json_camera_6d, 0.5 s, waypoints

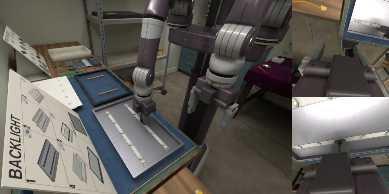R -6 104 650, 1 80 60, -59 -48 65, 12. L 181 64 441, -4 83 56, -59 -47 66, 94. Base. Camera 1306, 5 -82 -57
{"right": {"position": [-0.006, 0.104, 0.650], "rotation": [-0.810, 0.357, -0.464, -0.586, -0.483, 0.651], "gripper": 0.012}, "left": {"position": [0.181, 0.064, 0.441], "rotation": [-0.810, 0.300, -0.505, -0.586, -0.473, 0.658], "gripper": 0.094}, "base": [0.000, 0.000, 0.000]}

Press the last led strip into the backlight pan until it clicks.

{"right": {"position": [-0.006, 0.103, 0.649], "rotation": [-0.811, 0.351, -0.468, -0.585, -0.489, 0.646], "gripper": 0.024}, "left": {"position": [0.181, 0.064, 0.441], "rotation": [-0.810, 0.300, -0.504, -0.586, -0.472, 0.659], "gripper": 0.094}, "base": [0.000, 0.000, 0.000]}
